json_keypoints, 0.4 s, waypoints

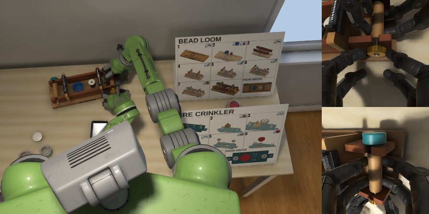R 622 79 47, -8 49 -87, 15 -85 -50, 15, tips 18 -16 145, 18 16 146, -18 15 145, -18 -16 145. L 548 71 35, 61 27 -74, 18 -96 -20, 29, tips 19 23 146, 18 -22 146, -18 -21 146, -18 21 146. Base. Camera -89 -91 1469, 37 -2 -93, -6 -100 0
{"right": {"points": [631.6, 19.6, 151.0, 618.9, 93.7, 55.9, 624.3, 63.5, 38.2], "thumb": [18.4, -15.9, 145.2], "index": [18.4, 15.6, 145.5], "middle": [-18.4, 15.4, 145.3], "ring": [-18.4, -16.0, 145.3]}, "left": {"points": [474.4, 38.7, 124.4, 552.0, 47.5, 30.0, 543.3, 94.6, 39.9], "thumb": [18.5, 22.5, 146.2], "index": [18.4, -22.4, 146.2], "middle": [-18.4, -21.3, 146.1], "ring": [-18.4, 21.5, 146.1]}, "base": [0.0, 0.0, 0.000]}

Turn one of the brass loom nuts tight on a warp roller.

{"right": {"points": [630.3, 19.4, 146.7, 618.4, 86.7, 47.5, 621.5, 69.2, 37.4], "thumb": [18.4, 4.4, 136.0], "index": [18.9, -11.9, 132.0], "middle": [-17.4, -12.7, 131.3], "ring": [-17.4, 12.9, 130.4]}, "left": {"points": [466.4, 85.5, 120.7, 553.7, 44.1, 45.3, 545.2, 90.0, 26.9], "thumb": [18.5, 23.4, 146.2], "index": [18.4, -23.1, 146.2], "middle": [-18.4, -22.6, 146.2], "ring": [-18.4, 22.3, 146.2]}, "base": [-0.1, 0.0, 0.000]}
